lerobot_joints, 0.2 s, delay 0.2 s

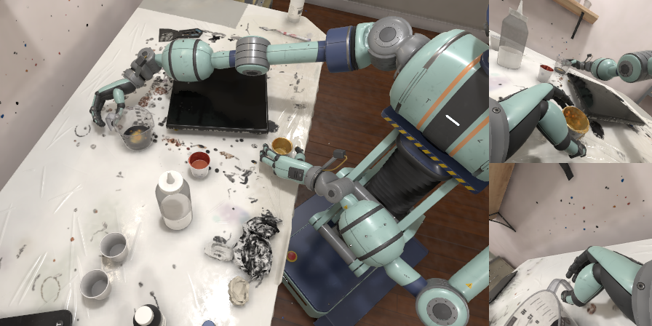R joints 52 47 -4 17 104 -55 -14, 656 -627 53, 56 71 -43, 78 -63 -3, 26, tips 15 26 124, 21 67 125, 4 67 126, -12 68 122. L joints 49 9 -89 108 24 -32 96, 297 -268 49, -46 -73 -50, -83 55 -3, 80, tips 15 1 124, 23 -94 126, 6 -94 125, -10 -40 66. Torso joints 301. Camera 776 78 849, -38 -39 -84, -79 60 8
{"right_j1.pos": 51.8, "right_j2.pos": 47.2, "right_j3.pos": -4.3, "right_j4.pos": 16.5, "right_j5.pos": 104.0, "right_j6.pos": -54.8, "right_j7.pos": -13.7, "right_grip.pos": 27, "right_thumb_x.pos": 15.1, "right_thumb_y.pos": 26.4, "right_thumb_z.pos": 124.5, "right_index_x.pos": 21.1, "right_index_y.pos": 67.3, "right_index_z.pos": 125.2, "right_middle_x.pos": 4.0, "right_middle_y.pos": 67.1, "right_middle_z.pos": 125.5, "right_ring_x.pos": -12.4, "right_ring_y.pos": 68.1, "right_ring_z.pos": 121.7, "left_j1.pos": 49.1, "left_j2.pos": 9.2, "left_j3.pos": -88.6, "left_j4.pos": 108.1, "left_j5.pos": 24.1, "left_j6.pos": -32.1, "left_j7.pos": 96.2, "left_grip.pos": 83, "left_thumb_x.pos": 14.8, "left_thumb_y.pos": 0.9, "left_thumb_z.pos": 124.2, "left_index_x.pos": 23.4, "left_index_y.pos": -93.7, "left_index_z.pos": 125.6, "left_middle_x.pos": 6.0, "left_middle_y.pos": -94.1, "left_middle_z.pos": 125.5, "left_ring_x.pos": -10.1, "left_ring_y.pos": -40.1, "left_ring_z.pos": 65.9, "t1.pos": 301.0}

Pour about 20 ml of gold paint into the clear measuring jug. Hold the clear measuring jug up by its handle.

{"right_j1.pos": 43.0, "right_j2.pos": 49.5, "right_j3.pos": -3.3, "right_j4.pos": 29.1, "right_j5.pos": 104.4, "right_j6.pos": -52.0, "right_j7.pos": -5.4, "right_grip.pos": 27, "right_thumb_x.pos": 15.1, "right_thumb_y.pos": 26.6, "right_thumb_z.pos": 124.4, "right_index_x.pos": 21.8, "right_index_y.pos": 68.0, "right_index_z.pos": 125.0, "right_middle_x.pos": 4.3, "right_middle_y.pos": 67.6, "right_middle_z.pos": 125.2, "right_ring_x.pos": -12.4, "right_ring_y.pos": 68.0, "right_ring_z.pos": 121.7, "left_j1.pos": 50.3, "left_j2.pos": 10.6, "left_j3.pos": -88.4, "left_j4.pos": 109.2, "left_j5.pos": 25.5, "left_j6.pos": -31.8, "left_j7.pos": 96.1, "left_grip.pos": 84, "left_thumb_x.pos": 14.9, "left_thumb_y.pos": 0.8, "left_thumb_z.pos": 124.2, "left_index_x.pos": 23.4, "left_index_y.pos": -93.9, "left_index_z.pos": 125.6, "left_middle_x.pos": 6.0, "left_middle_y.pos": -94.3, "left_middle_z.pos": 125.5, "left_ring_x.pos": -10.1, "left_ring_y.pos": -40.1, "left_ring_z.pos": 65.7, "t1.pos": 300.9}
